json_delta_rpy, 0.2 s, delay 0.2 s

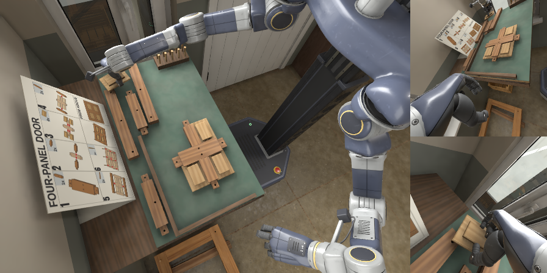R 647 -385 62, 0 0 -100, 26 -97 0, 23, tips 17 21 107, 17 73 107, 6 44 67, -10 40 60, -21 40 54. L 386 386 143, 0 0 -100, -71 71 0, 46, tips 15 -16 124, 24 -77 125, 6 -77 125, -10 -40 66, -22 -39 60. Base. Camera 609 259 825, -23 -32 -92, -90 42 8

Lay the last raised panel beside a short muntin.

{"right": {"position": {"x": -14.2, "y": 42.6, "z": 4.0}, "rotation": {"roll": -0.2, "pitch": -0.1, "yaw": 9.7}, "grip": 0.08}}
